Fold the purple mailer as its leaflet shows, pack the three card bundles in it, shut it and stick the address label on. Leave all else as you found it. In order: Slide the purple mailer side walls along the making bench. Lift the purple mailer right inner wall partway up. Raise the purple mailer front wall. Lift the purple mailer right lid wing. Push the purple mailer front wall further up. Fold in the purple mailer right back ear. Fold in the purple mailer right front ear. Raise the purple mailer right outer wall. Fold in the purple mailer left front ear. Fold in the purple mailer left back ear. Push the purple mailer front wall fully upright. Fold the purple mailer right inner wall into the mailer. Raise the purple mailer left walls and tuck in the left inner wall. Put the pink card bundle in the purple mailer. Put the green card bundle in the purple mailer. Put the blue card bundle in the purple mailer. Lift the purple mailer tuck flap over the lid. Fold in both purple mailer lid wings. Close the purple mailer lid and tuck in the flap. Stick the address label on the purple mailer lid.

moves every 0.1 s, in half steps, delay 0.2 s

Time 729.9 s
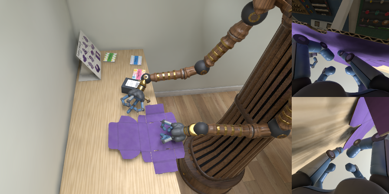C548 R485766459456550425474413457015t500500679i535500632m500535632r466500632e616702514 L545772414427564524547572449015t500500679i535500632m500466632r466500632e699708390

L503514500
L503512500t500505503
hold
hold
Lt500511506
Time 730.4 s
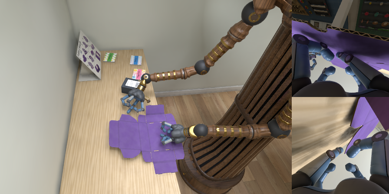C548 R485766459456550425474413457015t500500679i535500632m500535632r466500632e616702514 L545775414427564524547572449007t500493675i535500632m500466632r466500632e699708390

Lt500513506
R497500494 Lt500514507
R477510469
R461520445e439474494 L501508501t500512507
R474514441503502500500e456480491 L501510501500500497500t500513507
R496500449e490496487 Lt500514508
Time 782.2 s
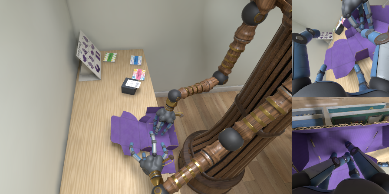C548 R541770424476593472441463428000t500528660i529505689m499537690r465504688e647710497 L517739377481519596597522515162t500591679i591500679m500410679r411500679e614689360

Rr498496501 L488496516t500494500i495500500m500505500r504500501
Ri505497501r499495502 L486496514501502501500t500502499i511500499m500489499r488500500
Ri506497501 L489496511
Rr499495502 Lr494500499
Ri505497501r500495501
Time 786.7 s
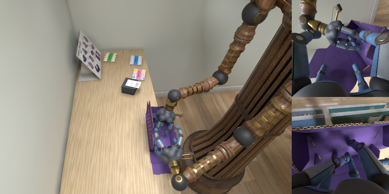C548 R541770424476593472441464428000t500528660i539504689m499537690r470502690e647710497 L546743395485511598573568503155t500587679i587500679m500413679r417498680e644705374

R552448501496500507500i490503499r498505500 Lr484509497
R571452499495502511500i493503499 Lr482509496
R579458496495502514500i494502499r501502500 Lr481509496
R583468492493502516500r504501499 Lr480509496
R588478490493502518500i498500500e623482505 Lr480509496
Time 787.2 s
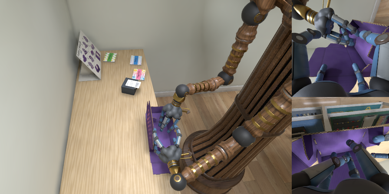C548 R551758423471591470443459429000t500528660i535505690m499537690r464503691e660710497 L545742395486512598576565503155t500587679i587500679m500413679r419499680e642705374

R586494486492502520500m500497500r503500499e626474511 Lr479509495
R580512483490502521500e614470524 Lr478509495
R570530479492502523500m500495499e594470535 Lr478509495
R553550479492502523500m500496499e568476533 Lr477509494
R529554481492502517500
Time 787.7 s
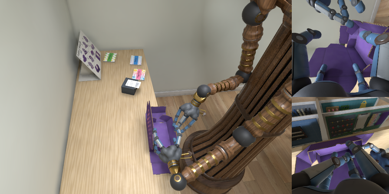C548 R573754419456582464450444434000t500528661i532505690m499538691r468503690e691705500 L545742395486511598576565503155t500587679i587500679m500413679r417499680e642705374

R497534486494500509500m500495499 Lr477510494
R470512491499500504500 Lr477510494
R459504496 Lr477510494
R462502496t500501499m500496499 Lr476509493
R470504496
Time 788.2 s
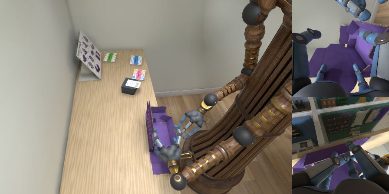C548 R576763414445574461457435437000t500527661i532505690m499536691r469504689e696704504 L545742395486512598576565503155t500587679i587500679m500413679r415500680e642705374

R476508496m500497499r497496501 Lr476509493
R482506496t500500499 Lr477510493
R487500499m500497499 L504514501503500494500
Rt500503497m500498499 L510518501501500504500r476510493
Rt500505495r496501501 L514522503502500513500
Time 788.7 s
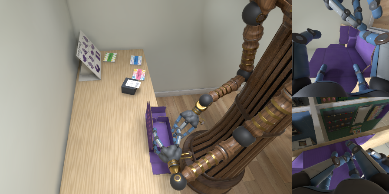C548 R569763414445574461457435437000t500527660i532505690m499536690r470502689e691705503 L545742395486512598575566503155t500587679i587500679m500413679r414500679e642705374

Rt500502498 L517524503502500516500r475510493
Rt500501499m500498500 L516526501500500514500
Rt500497503m500497500r496501500 L513526501502500513500
Rt500497503r496502500 L510524501502500510500
Rt500498502m500498500r497502500
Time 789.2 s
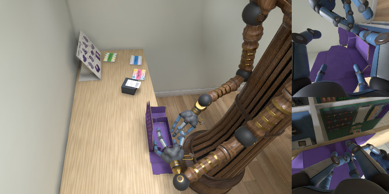C548 R569763414445574461457435437000t500528659i532505690m499536690r468502690e691706502 L548745395484511598563578502155t500587679i587500679m500413679r413499679e646706375

Rr499502500 Lr478511493
Rt500500501m500497500
Rm500496499r500502500
Rt500501499m500496499r501502500 L499512501r479512494
Rt500504497m500497499 L496512501
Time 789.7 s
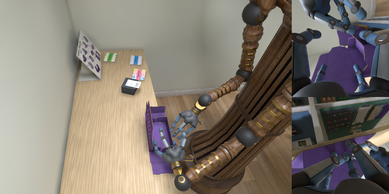C548 R569763414445574461457435437000t500526662i532505690m499536691r466503689e691706502 L550746395483510598556583501155t500587679i587500679m500413679r412499679e647706375

Rm500497499r502501500 L494512503
R500500500r501500500 L493512504504498490500
Rt500503498 L494514506r480513494
Rt500502498m500498500r500499500 Lt500499500
Rt500500499 Lr480513494
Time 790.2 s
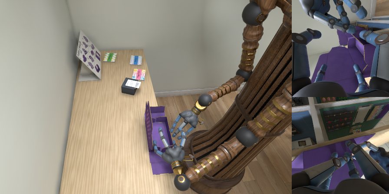C548 R569763414445574461457435437000t500528661i532505690m499535690r468505690e691706502 L549746396483510598557582501155t500588679i587500679m500413679r412499679e647706375

Rt500499501
Rt500501498m500496499 Lr480514494
R506500506t500501499m500496499
R523500517t500502497 Lr481514494
R532498533499498499500t500500499 Lt500498500
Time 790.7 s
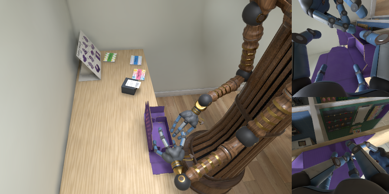C548 R569763414445574461457435437000t500527661i532505690m499536691r468504689e691706502 L549746396482511598557582501155t500588679i587500679m500413679r412499679e647706375

R521494559497496500500
R506490578494496500500t500501499
R499486588494496500500t500502499 L497512503r481515493
R496482593494494497500
R493478593494494494500
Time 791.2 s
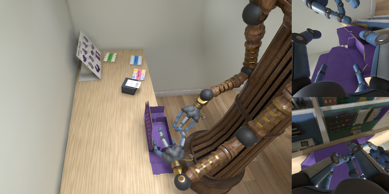C548 R574761426446573458458434438000t500526661i532505690m499535690r468504689e700702508 L549746396482511598556583501155t500587679i587500679m500413679r413499679e647706375

R489480592491492492500t500500501 Lr480515494
R480486592490490487500t500501499
R469492590488490483500t500501499e463512512
R458498587487488479500t500502498e441524495 Lr479515494
R448502583487488476500t500500499 Lt500498501r479515495
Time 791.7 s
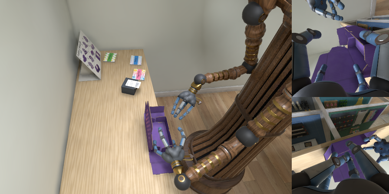C548 R571756454456573448458432440000t500527661i532505690m499535690r468504689e701700520 L548746396482511598557582501155t500588679i587500679m500413679r413500679e647706375

R439502575485486475500t500501499
R432504565485486475500t500504496
R429504548488488475500t500504497
R428502534488490475500t500505496 Lt500497500
R427500521490490476500t500503497
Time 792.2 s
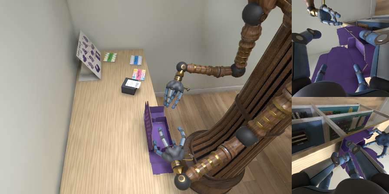C548 R559756473476572435452433444000t500527661i532505690m499535690r468504690e679708515 L548746396482511598556583501155t500588679i587500679m500413679r412500679e647706375

R425498508490490476500t500501498 Lr481514494
R434498500491492480500m500497499
R463498498497494489500t500500499
R490498499501498496500t500501499
Rm500499500
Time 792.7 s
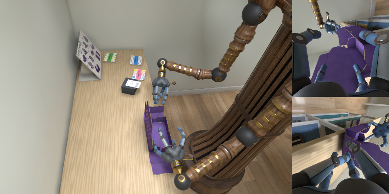C548 R540756478497566425443437447000t500527660i532505690m499536690r468504690e643710504 L548746396482511598557582501154t500587679i587500679m500413679r413500680e647706375

R503498500m500499500
hold
Rt500502499
R500500497 Lt500499499
hold
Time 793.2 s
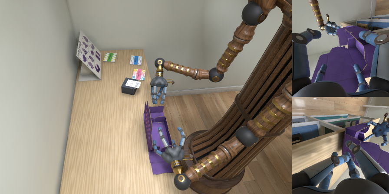C548 R539756478498566425443438446000t500527660i532505690m499536690r468504690e640709503 L548746396482511598556583501154t500586679i587500679m500413679r412500679e647706375

hold
Lr482515493
Rt500492507i507500501m500505501r493500501 Lt500500501
Rt500459524i528498502m500527501r471499502 Lr482515494
Rt500421529i552496498m501553496r448497498
Rt500392515i560495492m501563489r440497492
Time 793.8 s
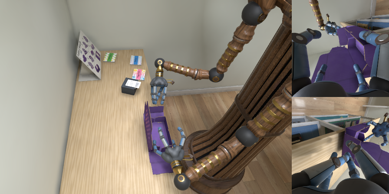C548 R539756478498566425443438446000t500522665i536505690m499539691r464504690e640709503 L548746396482511598556583501154t500587679i587500679m500413679r413500679e647706375

Rt500398496i552497488m501545490r449497488
Rt500435490m500524492r469499490
Rt500470489i516500494m500512495r484499494
Rt500493495m500507497r494500497
Rt500499497i501500498m500503498r499500498
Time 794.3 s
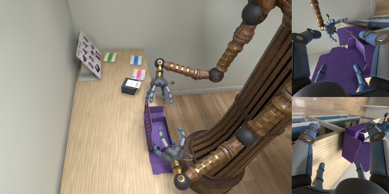C548 R539756478498566425443438446192t500394682i608500680m500605681r393500680e641709503 L548746396482511598556583501154t500587679i587500679m500413679r413500679e647706375

Rt500509499i494500499m500495499r506500499
R499500499t500514500i489500500m500489500r511500500
R497500497t500512500i488500500m500488500r512500500 Lr481515495
R497498497i489500500m500489500r512500500 Lt500500499
R496498499t500504500i489500500m500489500r512500500
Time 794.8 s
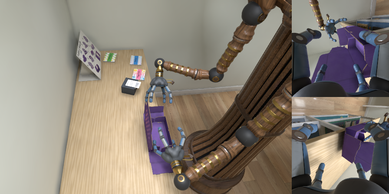C548 R539756478498566425443438446178t500402679i600500679m500600679r400500679e640709503 L548746396482511598556583501154t500587679i587500679m500413679r413500679e647706375

Rt500503500i489500500m500489500r512500500
R499500499t500505500i489500500m500489500r512500500
R497500497t500507500i489500500m500489500r512500500 Lt500500501
Rt500508500i489500500m500489500r512500500 Lr482514495
R496498499t500509500i489500500m500488500r512500500 Lr483514495
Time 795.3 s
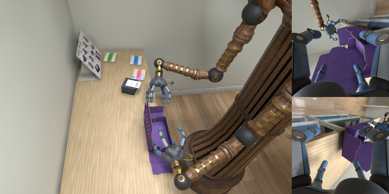C548 R538756477499566425443438446153t500411679i583500679m500583679r419500679e639709503 L548746396482511598556583501155t500587678i587500679m500413679r412500679e647706375

Rt500509500i489500500m500488500r512500500
R499500499t500509500i488500500m500488500r512500500
R499500499t500509500i488500500m500488500r512500500 Lt500499500
R497500497t500509500i488500500m500488500r512500500
R497500497t500511500i488500500m500488500r512500500
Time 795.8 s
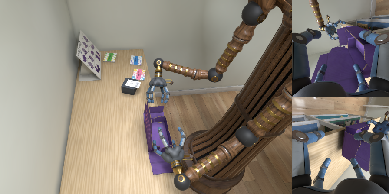C548 R537756477499566425443438446121t500425679i566500679m500565679r437500679e639709502 L548746396482511598556583501155t500588679i587500679m500413679r412500679e647706375

R499500499t500512500i487500500m500487500r512500500
R497500500t500512500i494500500m500494500r505500500 Lr483515495
R497500500t500513500i494500500m500494500r504500500
R497500497t500513500i496500500 Lt500499500r484515495
Rt500506498i488500497m500489497r511500497
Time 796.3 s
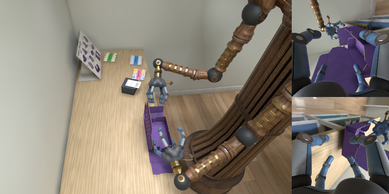C548 R536756477498566425443438446087t500443679i550500679m500549679r452500679e638709502 L548746396482511598556583501155t500588679i587500679m500413679r412500679e647706375

R499498499t500501500i498500500m500499500r501500500
R499498499t500502500
R497500497m500504501
hold
R500500497
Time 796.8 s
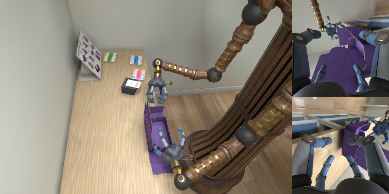C548 R535756476498566425443438446073t500452679i545500679m500545679r455500679e637709502 L548746396482511598556583501155t500588679i587500679m500413679r413500679e647706375

R500500497
R499502496
Lt500498500
R501500496
R501500496
